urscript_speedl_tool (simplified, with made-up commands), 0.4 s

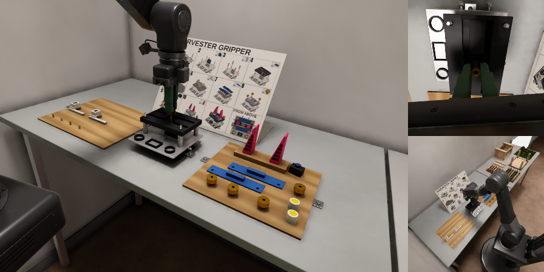R -72 279 682, 0 100 0, 40 0 92, 13. Base. Camera 399, 3 47 88, 100 -7 0

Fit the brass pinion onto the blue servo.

speedl(in_tool([-0.002, 0.000, 0.002, 0.00, 0.00, 0.00]), a=5)
rq_move(255)
set_base([0.000, 0.000, 0.000])
